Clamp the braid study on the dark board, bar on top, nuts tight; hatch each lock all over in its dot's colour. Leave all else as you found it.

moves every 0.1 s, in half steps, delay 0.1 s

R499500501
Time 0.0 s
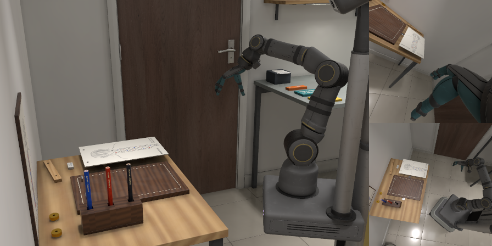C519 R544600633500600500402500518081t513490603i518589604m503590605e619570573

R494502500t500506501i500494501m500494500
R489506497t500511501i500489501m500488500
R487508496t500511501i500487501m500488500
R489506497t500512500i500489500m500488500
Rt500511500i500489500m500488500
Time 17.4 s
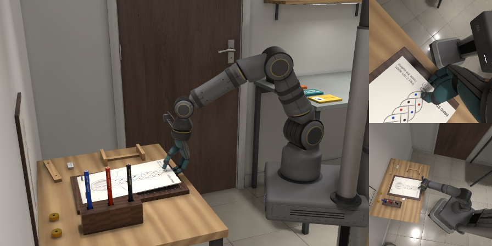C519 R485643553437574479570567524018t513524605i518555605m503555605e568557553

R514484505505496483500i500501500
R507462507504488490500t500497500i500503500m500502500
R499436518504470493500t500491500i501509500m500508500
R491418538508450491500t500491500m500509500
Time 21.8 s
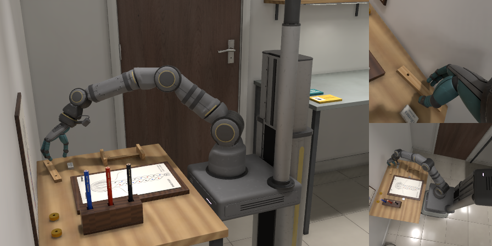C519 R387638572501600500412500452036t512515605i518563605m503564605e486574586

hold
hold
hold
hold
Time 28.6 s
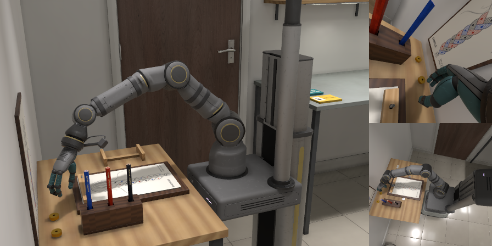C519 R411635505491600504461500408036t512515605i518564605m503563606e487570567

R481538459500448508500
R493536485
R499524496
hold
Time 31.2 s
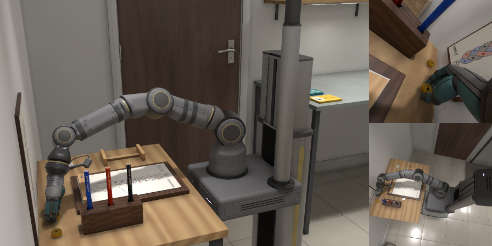C519 R406649496486599501498500400019t513523604i518556605m504554606e476589562

R526418553
R542434597499498499500
R551460637
R552486665500500497500
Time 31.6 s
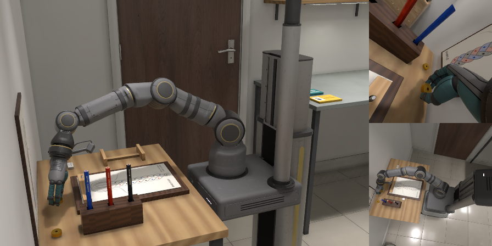C519 R409638502486599500498500400019t513523604i518556605m504554606e480580568

R542496678501500496500
R522500672
R506502657
R494510617
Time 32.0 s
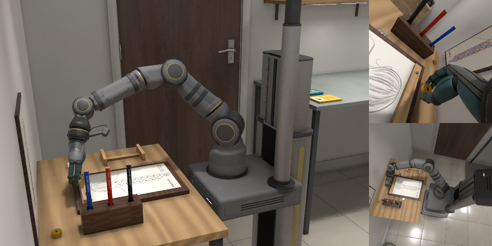C519 R416636528487599500498500400019t513523604i518556605m504554606e489569584

R493518579500500497500
R493518541
hold
hold
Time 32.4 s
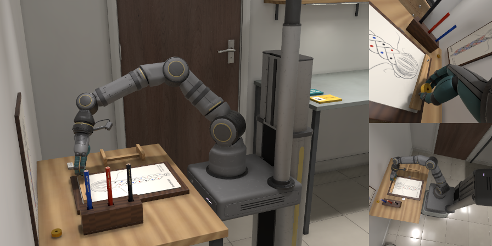C519 R415638544488599500498500400019t513523604i518556605m504554606e491570590

hold
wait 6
R499502499
R496504499
R496506499
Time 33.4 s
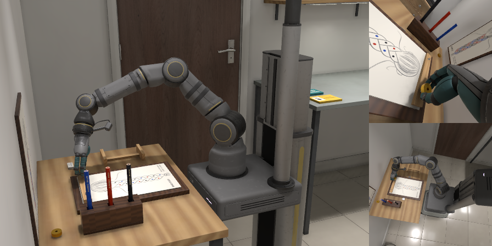C519 R415639544488599500498500400019t513523604i518556605m504554606e490570591

R497506500
R499506501500510500500
R500506500500522500500
R500504500500546500500
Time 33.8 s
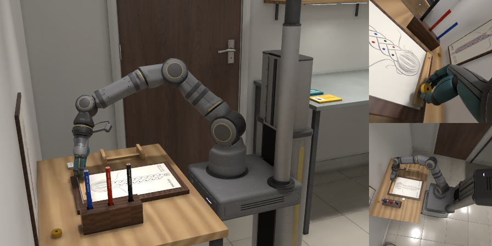C519 R415640544488599500496500400019t513523604i518556605m504554606e490571590

R499502499500570500500
R499500499500592500500
R500500497500604500500t502512497i499494499m500497499
R499502499501610501500
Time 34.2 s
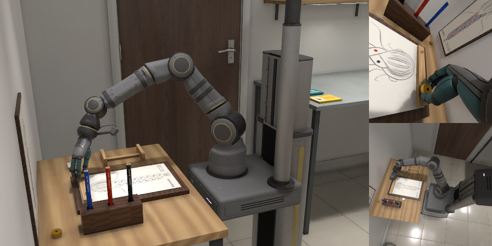C519 R415641544490599505460500408019t512523604i518555605m504554605e495565588

R499502499501612501500
R499500499501608501500
R499500499499604501500
R499498499499598501500t504511497i500493498
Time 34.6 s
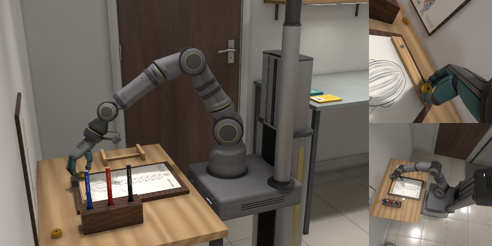C519 R415641544495599511415501448019t511523604i517556605m504554606e504557575

R499498499499594501500
R497498500501574501500
R497498500503546503500
R497498500
